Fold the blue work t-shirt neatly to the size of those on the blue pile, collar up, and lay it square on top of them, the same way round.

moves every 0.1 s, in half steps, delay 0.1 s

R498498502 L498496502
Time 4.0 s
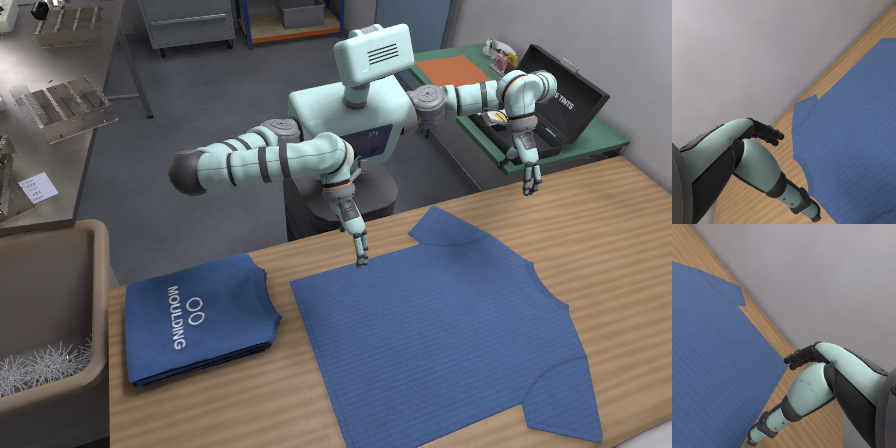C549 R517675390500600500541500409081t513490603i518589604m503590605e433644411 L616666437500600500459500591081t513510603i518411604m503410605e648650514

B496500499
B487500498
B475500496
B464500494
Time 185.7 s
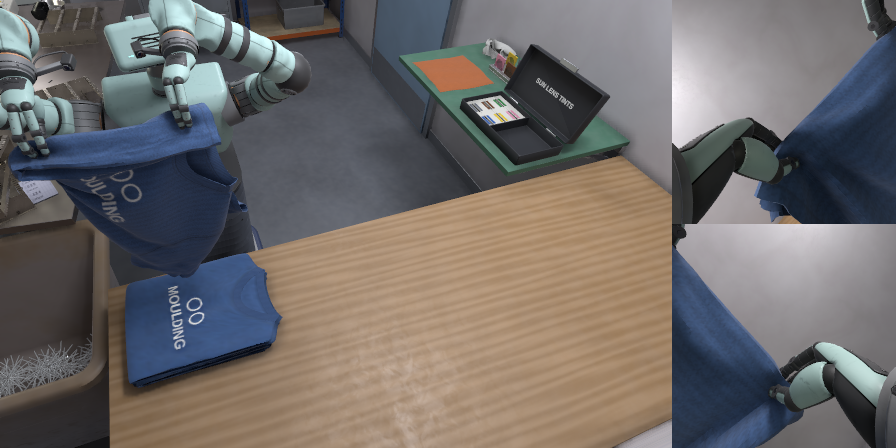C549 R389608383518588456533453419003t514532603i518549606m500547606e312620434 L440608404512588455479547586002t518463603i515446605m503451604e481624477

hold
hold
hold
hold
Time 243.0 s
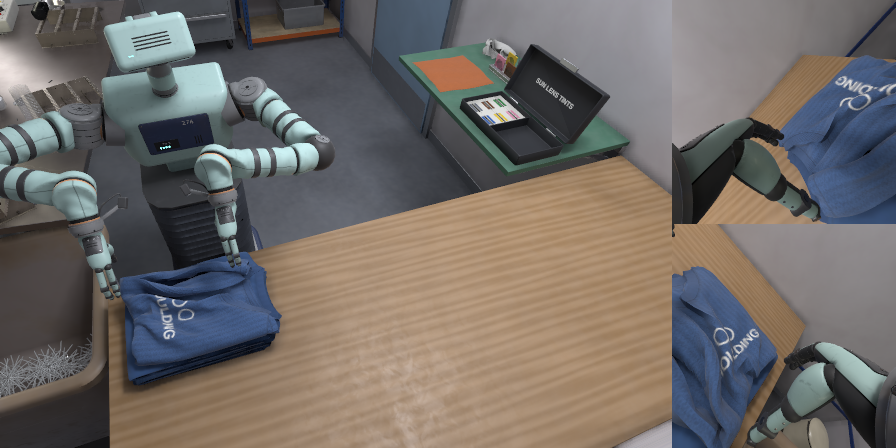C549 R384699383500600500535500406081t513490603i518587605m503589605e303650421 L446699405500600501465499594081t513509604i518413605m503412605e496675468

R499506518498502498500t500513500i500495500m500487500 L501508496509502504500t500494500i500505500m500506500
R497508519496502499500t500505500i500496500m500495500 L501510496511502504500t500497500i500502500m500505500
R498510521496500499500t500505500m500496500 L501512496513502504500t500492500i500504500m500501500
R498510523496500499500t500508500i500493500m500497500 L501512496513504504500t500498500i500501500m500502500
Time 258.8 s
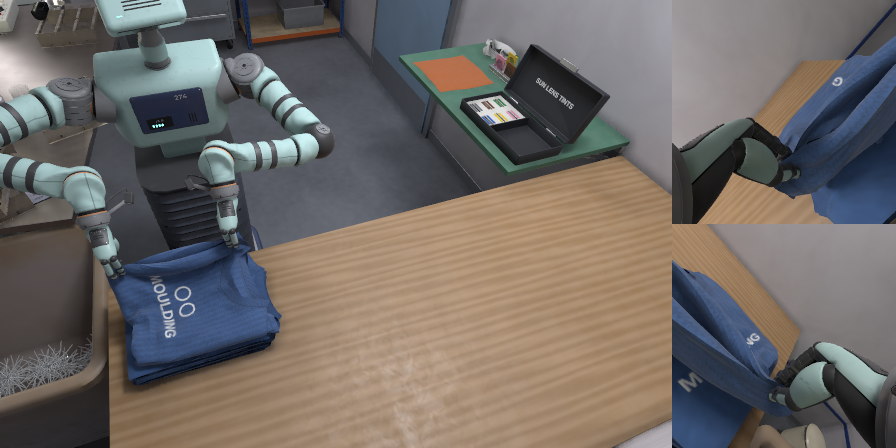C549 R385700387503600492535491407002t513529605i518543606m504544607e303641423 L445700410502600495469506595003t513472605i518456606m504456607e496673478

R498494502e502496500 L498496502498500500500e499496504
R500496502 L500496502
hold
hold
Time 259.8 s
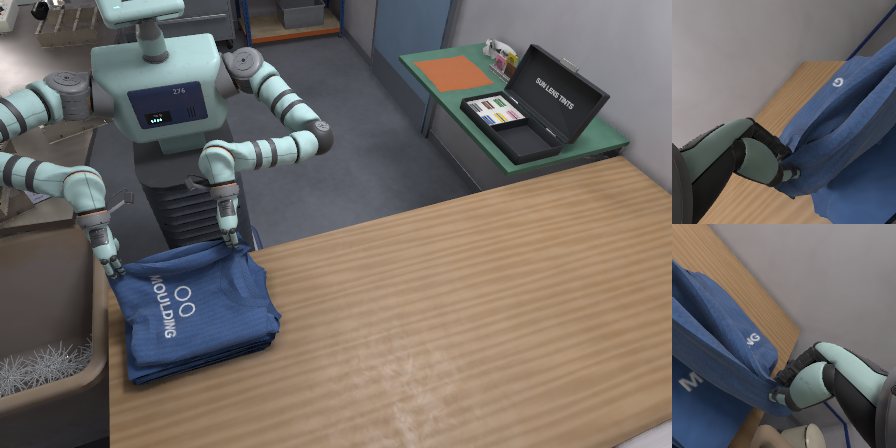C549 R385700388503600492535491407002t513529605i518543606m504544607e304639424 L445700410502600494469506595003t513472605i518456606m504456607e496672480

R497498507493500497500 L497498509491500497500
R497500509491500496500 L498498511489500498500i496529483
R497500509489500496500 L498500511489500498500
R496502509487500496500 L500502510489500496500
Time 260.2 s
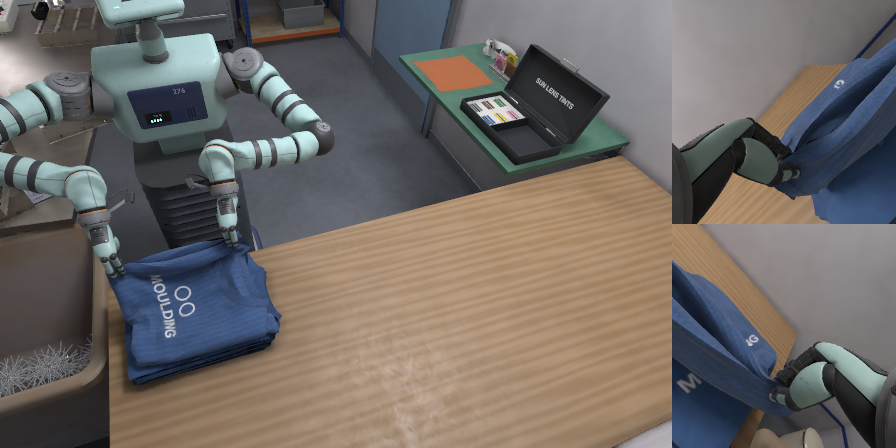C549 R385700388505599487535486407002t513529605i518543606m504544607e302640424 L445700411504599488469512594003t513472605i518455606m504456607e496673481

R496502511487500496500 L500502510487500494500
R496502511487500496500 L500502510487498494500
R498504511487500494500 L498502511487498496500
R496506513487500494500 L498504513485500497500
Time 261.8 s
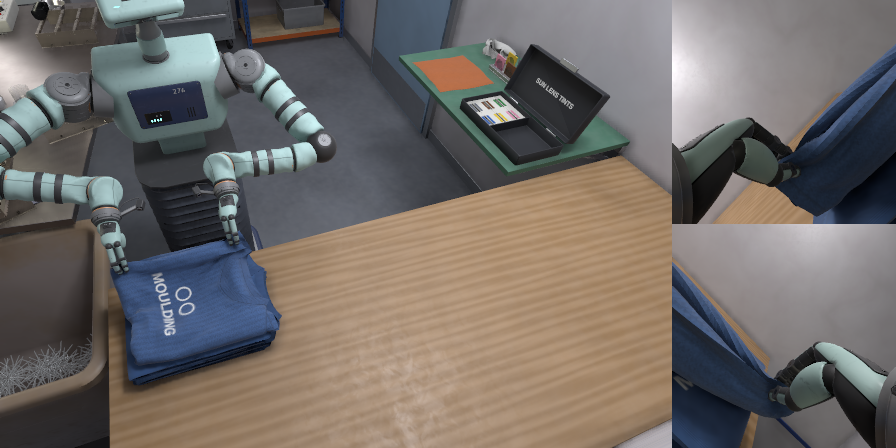C549 R382709396520583447529443423002t513530605i518544606m504545607e298658425 L443709419517583447473556578003t513471605i519455606m504455607e498688491

R497514515485500495500 L497514515487500494500
R496514513487500494500 L496516513487500494500
R496516513487500496500 L496516513487500496500
R496516511489500496500 L498514511487500496500
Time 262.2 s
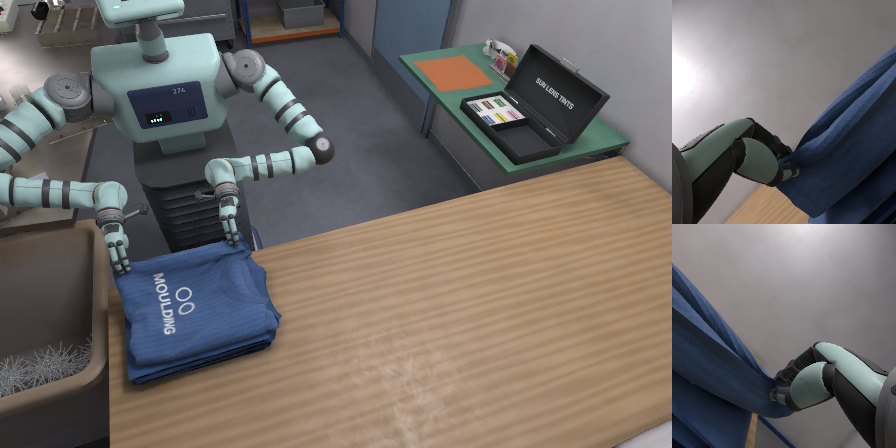C549 R381713398523576439526435429002t513530604i518544606m504545607e297665426 L442713421521576439476565572003t513470605i519455606m504455607e497692494

R498514511489500496500 L498516511489500496500e499506504
R497514509489500496500 L498516511489500496500e496506503
R497516509489500496500 L497514509489500498500
R497516509491500497500e508520501 L497514509491500497500
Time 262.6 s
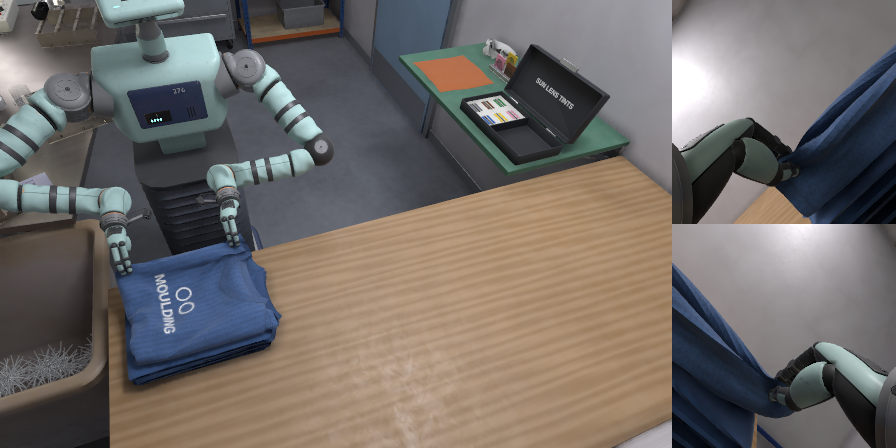C549 R380716400525570433524428435002t513530604i518544606m504545607e297671428 L442716423523570432478571566002t513470605i519455606m504455607e496695495

R497514509491500497500e508516501 L497516509491500497500
R499514506491500497500 L499516506491500497500
R499514506493500497500 L497514507493500497500
R499512506495500497500 L497512507496500499500
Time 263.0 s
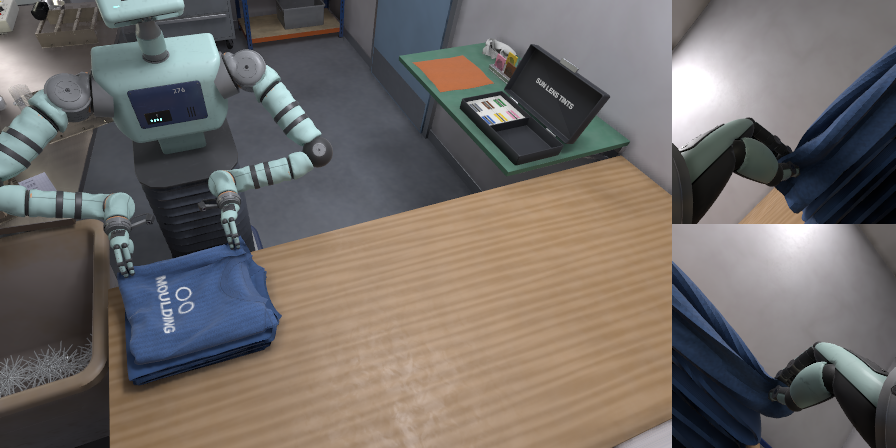C549 R380720401527565429523424439002t513530604i518544606m504545607e299675428 L441720424524565428479576562002t513470605i519455606m504455607e495697496

R499510504494500499500 L499512506496500499500
R499510504494500499500 L499510506496500499500
R499508504 L501508504496500499500
R499504504498500498500 L500504502496500499500
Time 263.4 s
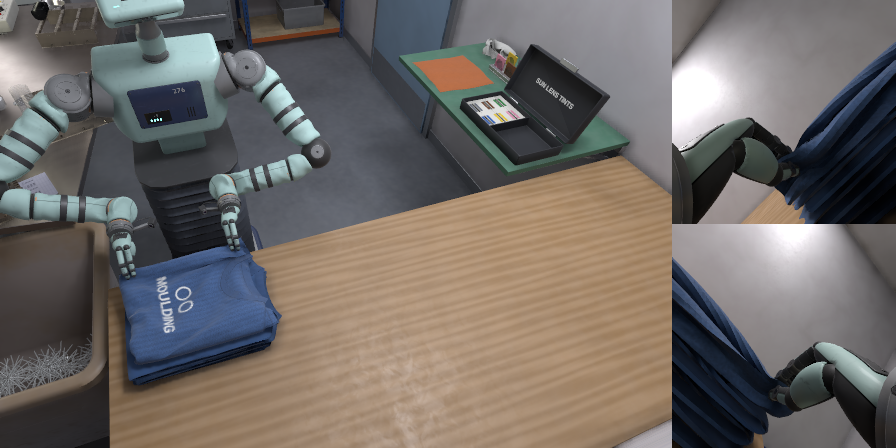C549 R380723402527562426522422442002t513530604i518544606m504545607e299679429 L441723425525563426480578559002t513470605i519455606m504455607e494699497

hold
R500498502
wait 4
R500498500
hold
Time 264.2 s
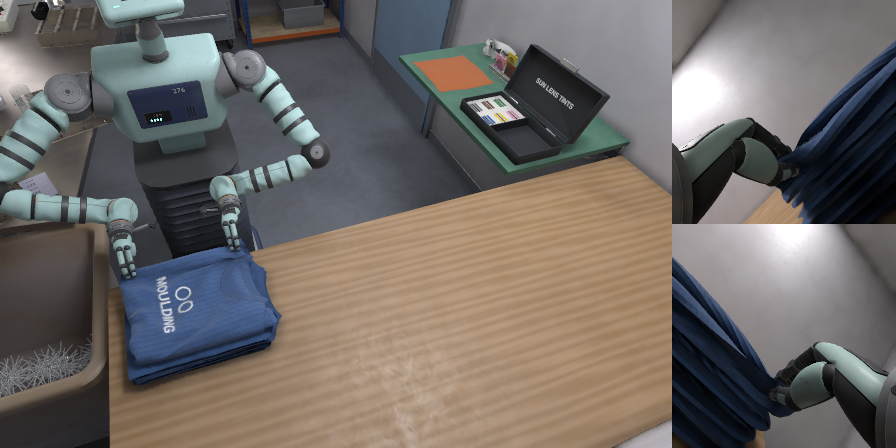C549 R380724402528561426521421442002t513530604i518544606m504545607e299680430 L441724425525562425480579558002t513470605i519455606m504455608e494700498

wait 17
Rt505536480i497474486m501484491 L500498502t505463479i496528485m501516490
Rt503521490i499488494m500496495 L500500502t502478490i498513494m500504495
R500498502t501495500i500513501m500516500 Lt500505499i499489500m500484499
R500500502t500479500i499523500m501520499 L501500504t500521500i499478499m500481499
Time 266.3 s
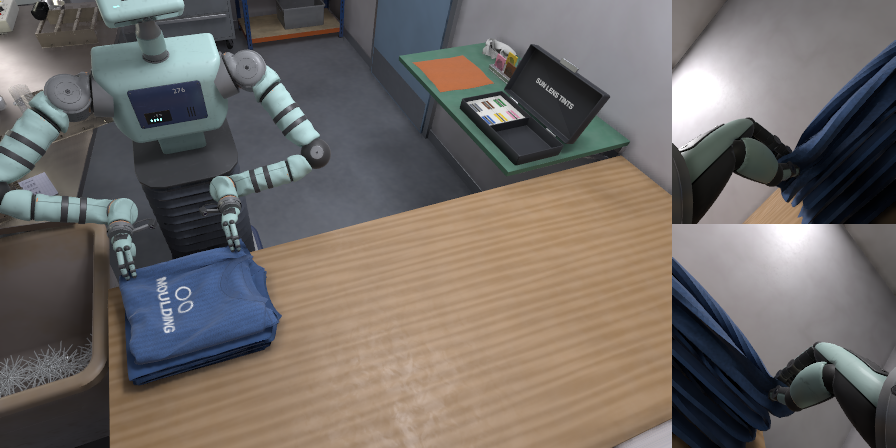C549 R380724402528561426521421442003t513531604i520545606m503547607e299680430 L441724425525562425480579558003t513469604i518453607m503452607e494700498

Rt499475500i497525498m501523498 Lt500525500i499478498m501478498
Ri498519498m500514498 L500500502502500500500t500522499i499480497m500486498
R499498504502502502500t500491500i499508499m500507499 Lt500509499i500492499m500493499
R499500504t500498500i500502500 L499498504t500502500
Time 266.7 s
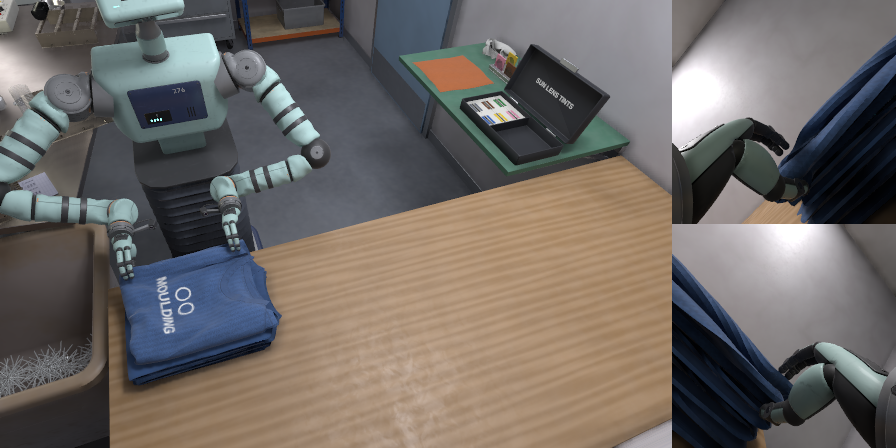C549 R380724402528562426521421442049t512509604i517570605m504570605e299680430 L441725425525562426480578559049t513492604i517430605m503430605e494700498

hold
R499498504t500501500 L501500504
R499498506m500499500 L501500504502502500500t500499500i500501500
R499498506502500502500i500499500 L499498506
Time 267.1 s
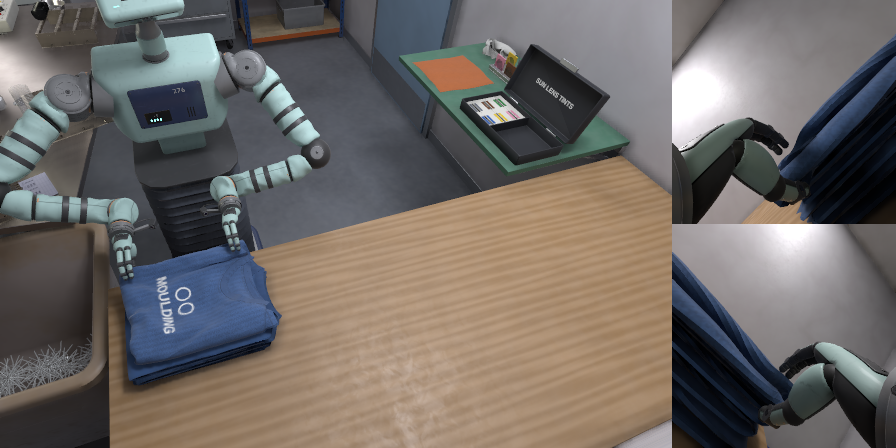C549 R379725402527562427521422441050t512508604i517570605m504570605e299681430 L441725425525562426480578559050t513492604i518429605m503430605e494700498

R499496506 L499498506502500502500
R499496506502500500500 L499498506
R497498507502500502500 L499498506502500502500e501496496
R497498509504500501500 L497496509504500501500
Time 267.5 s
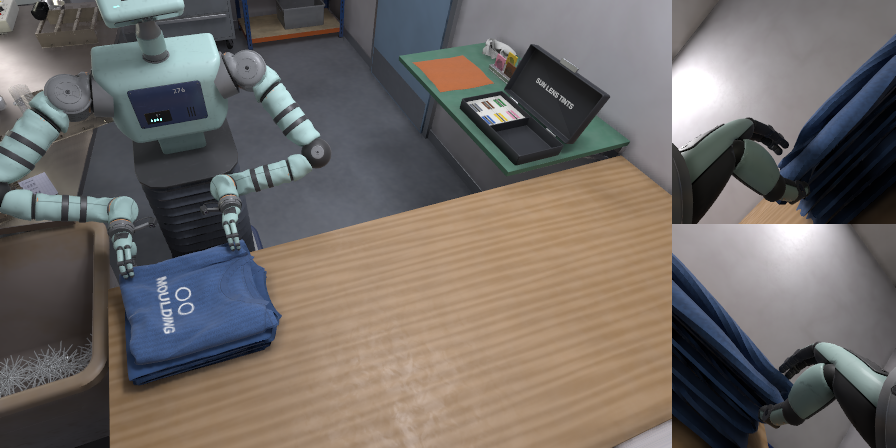C549 R379725403526564428522423440049t512508604i517570605m504570605e299681430 L441725426524564427480577561049t513491604i518430605m503430605e494700499

R496496511506500501500e499490496 L496496511506500501500
R495494515509500503500 L495496515509500503500
R495494517511500504500 L495494519511500504500
R493494519513500506500 L494494521513500504500
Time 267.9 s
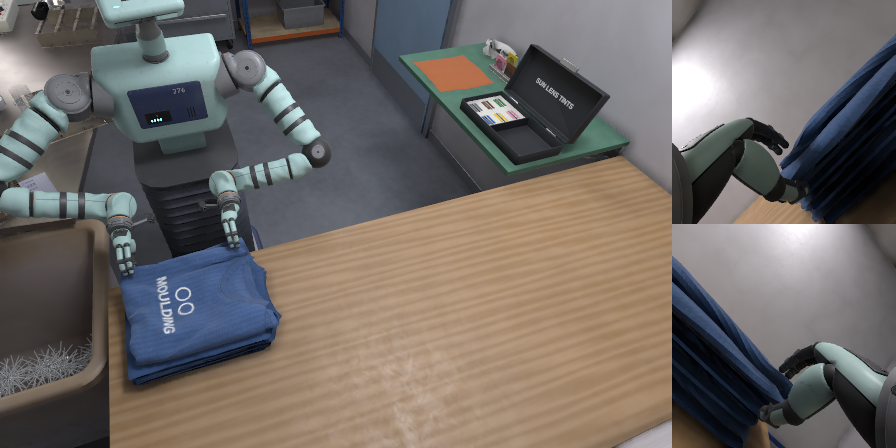C549 R378725406525568431523427436049t512508604i517570605m504570605e298679430 L440725429523568431479573565049t513491604i518430605m503430605e494700499

R493494519513500506500 L493494519515500505500
R495492517515500505500 L493494518515500505500
R497488515519500507500 L494488513518500507500
R496482513522500508500 L494482511522500508500e501496496
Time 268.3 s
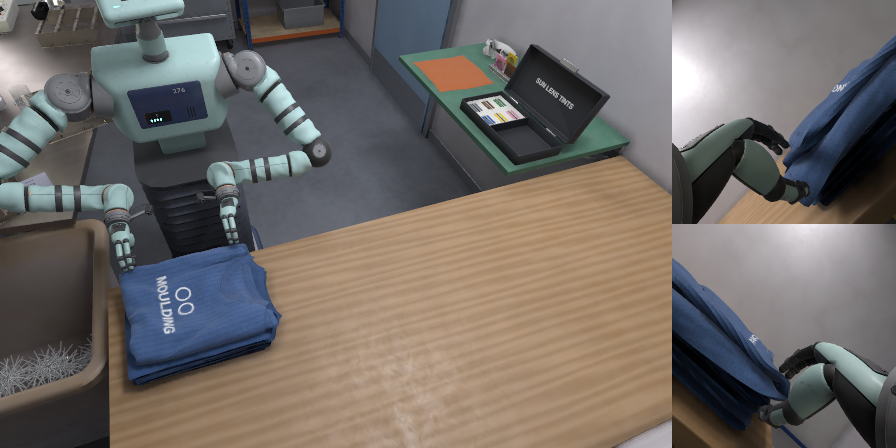C549 R377724410522577440526436428049t512508604i517570605m504570605e296677430 L438724433520577439476564573049t513491604i518430605m503430605e495701501

R496474511522500510500 L496474511524500508500e499496492
R498468511524500510500 L496468511524500508500e497500492
R499472508519500507500e485486507 L497470507519500507500e495500493
R503478508515498505500e474528525 L499476504515500503500
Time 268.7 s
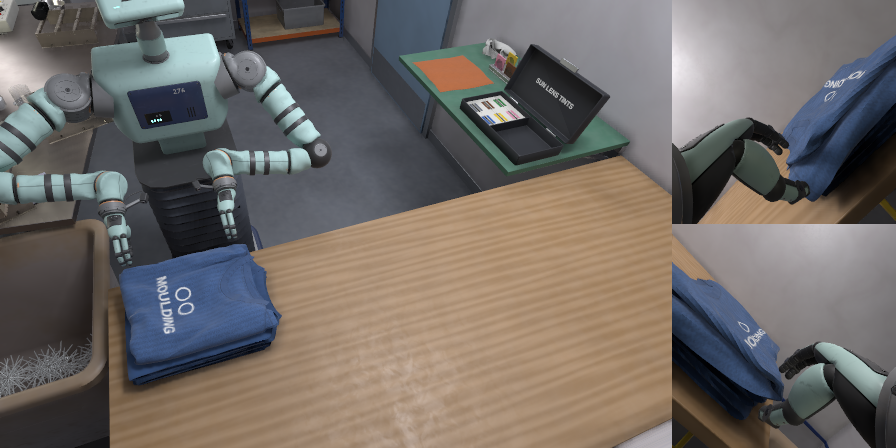C549 R376719412517587454530451418049t512508604i517570605m504570605e294669429 L437719435515587454473548583049t513491604i518430605m503430605e495701500

R521480513511494504500e477598551 L500480502511498502500
R512478508509496503500e480662593 L500482502509500504500
R486472490511504504500e492656603 L500474498513500504500
R481466483513506506500e516590556 L503462493517498505500
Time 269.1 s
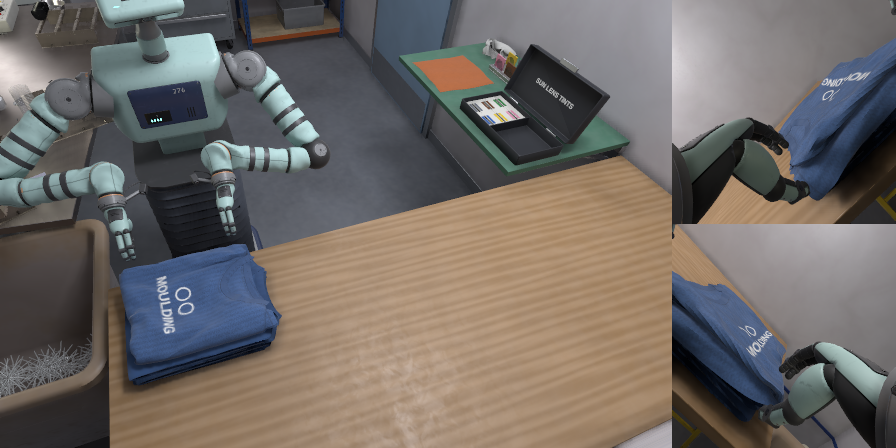C549 R377715413514592464534461414049t512508604i517570605m504570605e289689440 L437716435512592462471540587049t513491604i518430605m503430605e493701499

R496458480516504507500e530524497 L508456486518498507500
R506454479516502507500 L509454480517498505500
R510454476515500505500 L510454476517498505500
R510458474515500505500 L510460474515500505500
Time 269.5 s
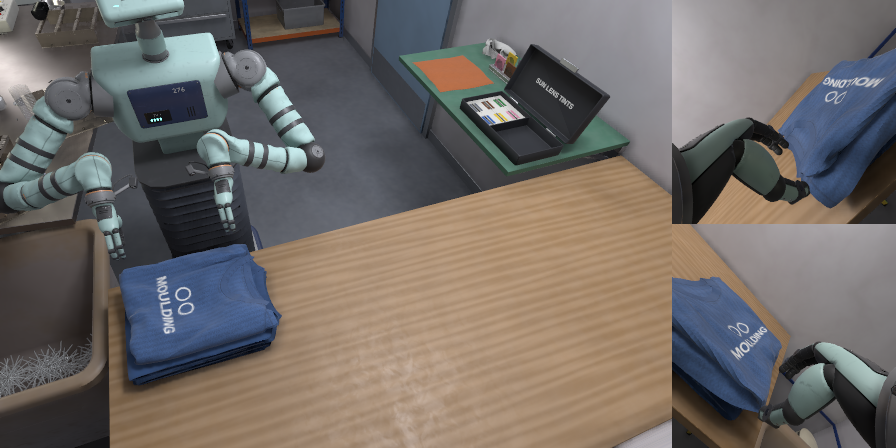C549 R376707409509596475533474409049t512508604i517570605m504570605e294698444 L438707432509597475469526591049t513491604i518430605m503430605e490701494

R508464474513500506500 L510466474513500504500
R508472474511500504500 L510472476511498504500
R508478474511500504500 L510478476509498504500
R509482472511500504500 L512482474509498504500
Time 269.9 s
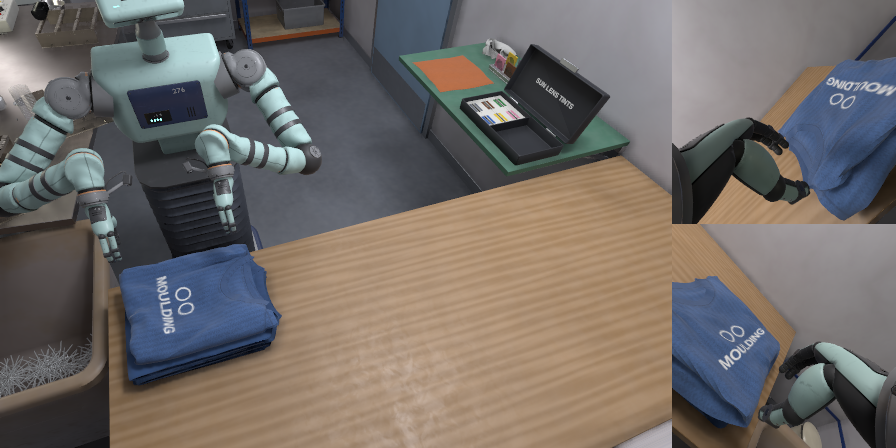C549 R378700403505599485534484407049t512508604i517570605m504570605e299692436 L440700426505599486467515593049t513491604i518430605m503430605e487697487

R511484470509500503500 L511484472509500503500
R511486470507500503500 L511486470509500503500
R511488470507500503500 L513488469507498503500
R511488470507500503500 L513488471507498503500
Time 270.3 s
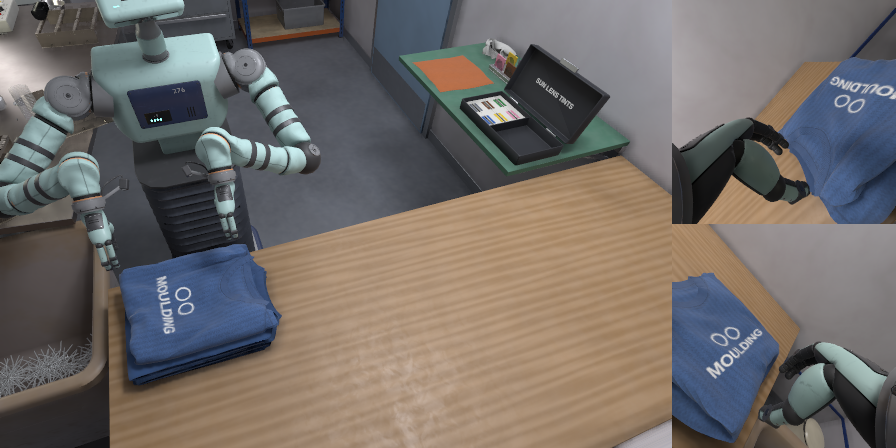C549 R380698396502600492535492407049t512508604i517570605m504570605e303688431 L443698419503600493466508594049t513491604i518430605m503430605e487692483

R511490470506500501500 L511490472507500503500
R509490470504500501500 L511490472504500501500
R509492472504500501500 L512492474502500502500
R510494474504500501500 L512494474502500502500
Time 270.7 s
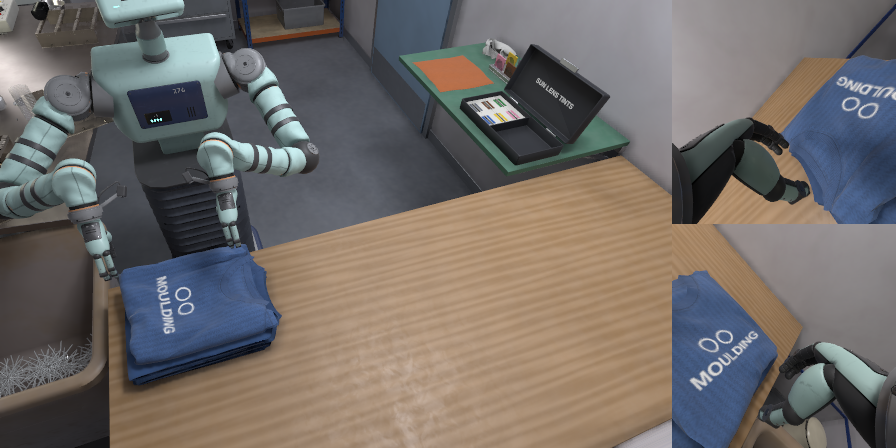C549 R382696389501600498535497406049t512508604i517570605m504570605e308685428 L445696412501600498466503594049t513491604i518430605m503430605e486689480

R510494474502500502500 L510494474502500502500
R508496476 L510494476502500502500
R505496485500500500500 L507496484
R503496495
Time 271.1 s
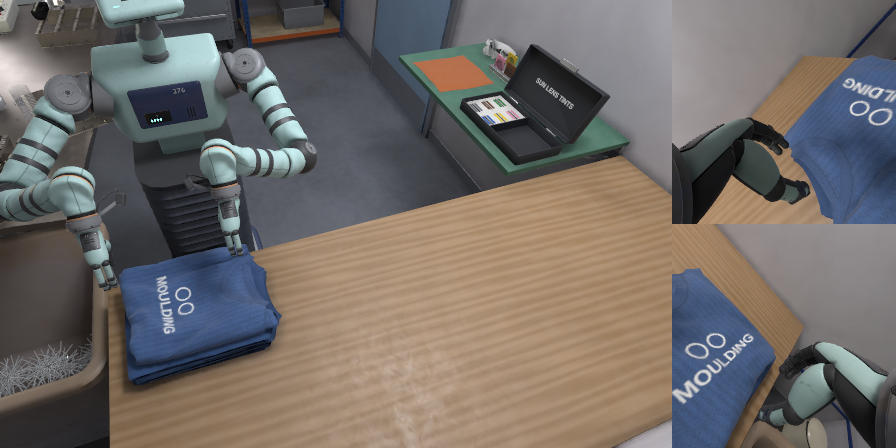C549 R384696383500600500535500406049t512508604i517570605m504570605e312684426 L448696406500600500466500594049t513491604i518430605m503430605e484687477

R500496502500500500500
R501496504
hold
hold
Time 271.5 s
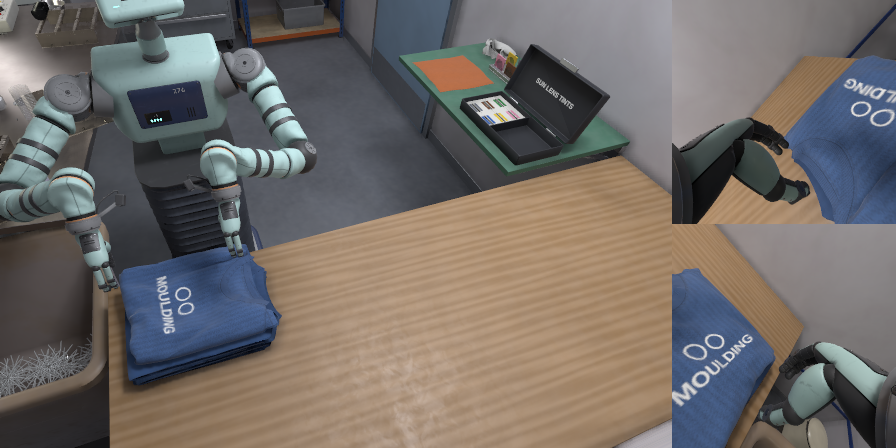C549 R384696382500600500535500406049t512508604i517570605m504570605e312684426 L448696406500600500466500594049t513491604i518430605m503430605e484687477

B501500500
B508500500
B520500500
B532500500
B542500500
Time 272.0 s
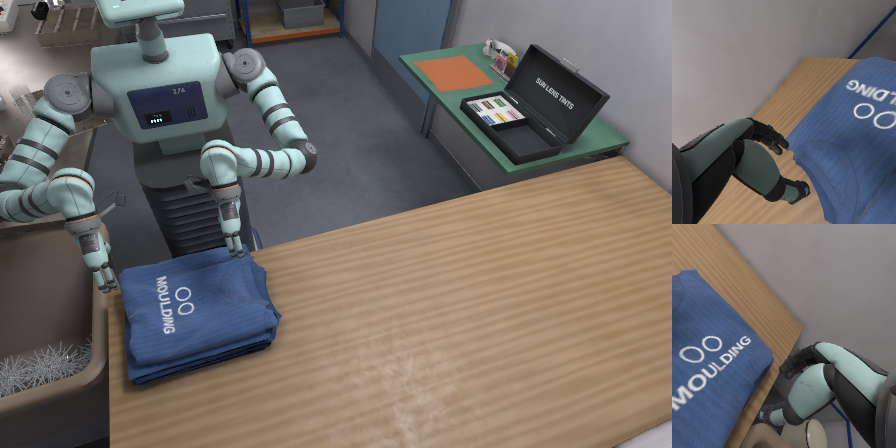C549 R385695380500600499535499406049t512508604i517570605m504570605e314684422 L449695404500600499466501594049t513491604i518430605m503430605e485687473

B550500500
B554500500
B554500500
B550500500
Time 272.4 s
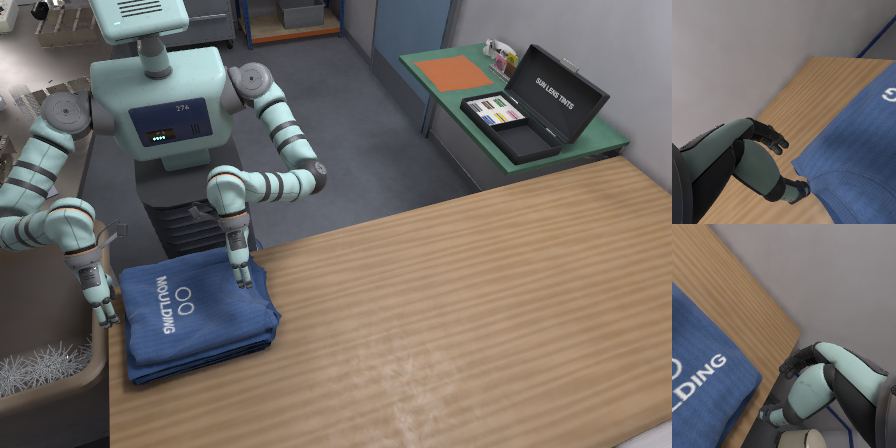C549 R393696358500600500535500406049t512508604i517570605m504570605e321684402 L457696382500600500466500594049t513491604i518430605m503430605e493687454

B544500500
B534500500
B523500500
B510500500
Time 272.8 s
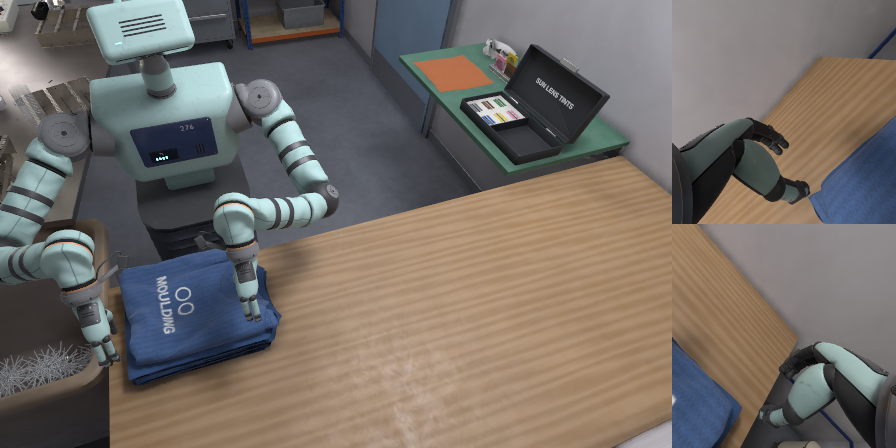C549 R400696340500600500535500406049t512508604i517570605m504570605e327684384 L463696364500600500466500594049t513491604i518430605m503430605e500687436

hold
hold
R503500506504500501500t500495500i500505500m500505500 L497500505504500501500t500505500i500495500m500495500 B500500500
R508508499509500504500t500494500i500507500m500507500 L499508494509500503500t500506500i500494500m500494500
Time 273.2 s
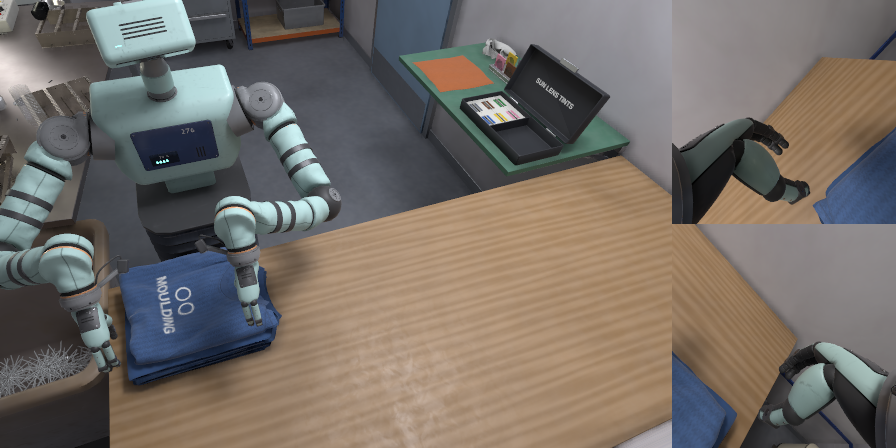C549 R400695339500600500535500406049t512508604i517570605m504570605e328684382 L464696363500600500466500594049t513491604i518430605m503430605e501687433

R511512496511498504500 L498512490511502504500t500506500
R510510500513498504500 L495510497513502506500
R507508507513500506500 L492508503513500506500
R508508509514500508500 L491508504515500505500
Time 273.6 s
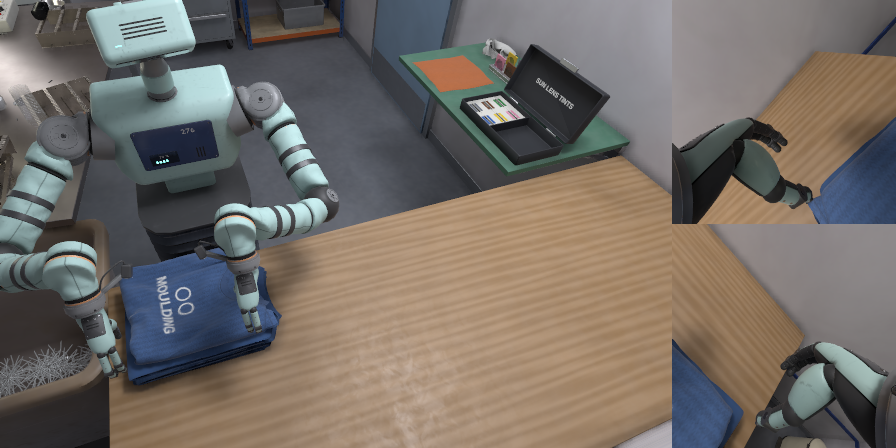C549 R402698338497600508536509407061t512503604i517576605m504576605e331683380 L463699361497600508467491594060t513497604i518424605m503424605e499686432

R510510508516498507500 L492510501517502505500
R511514506518498507500 L493514497517502505500
R513516504518498507500 L491516497518502507500
R511516504518498507500 L491516497519502507500
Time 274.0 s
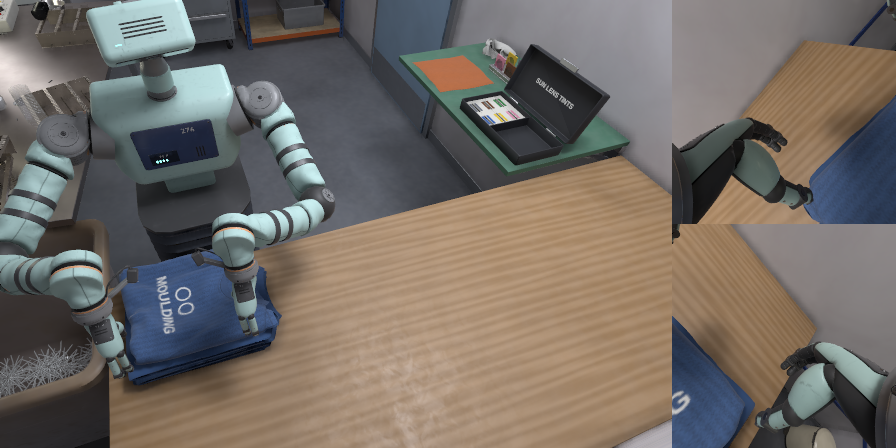C549 R404701340491598520535522409061t512503604i517576605m504576605e335681379 L461701361493598521468478592061t513498604i518424605m503424605e496684429

R512514508519498507500 L492514499519502507500
R512514508519498507500 L490512500518500507500
R511514506518498507500 L490514500518500507500
R511514506518500507500 L492514499517502505500
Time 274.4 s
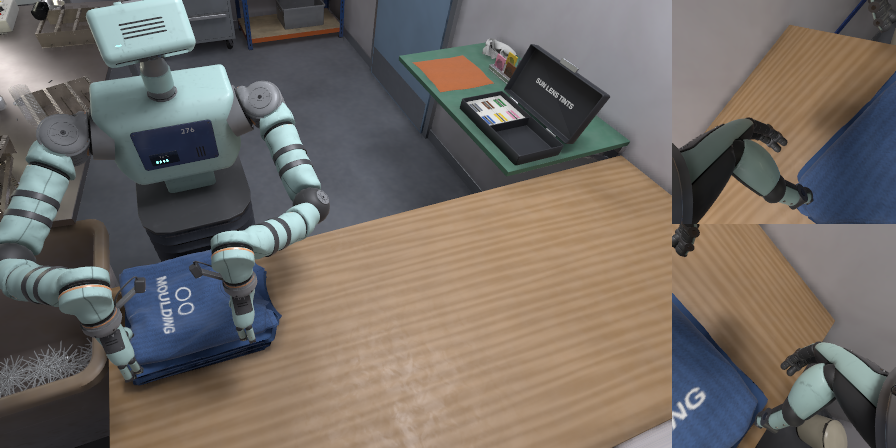C549 R407705341486593534535537414061t512503604i517576605m504576605e340679377 L459705361488593535470463588061t513498604i518424605m503424605e493682426

R511514506516500507500 L492514499517502505500
R511512506516498507500 L492514499515502505500
R509510506513498506500 L494510499513500506500
R507510505511500504500 L494508501513500506500
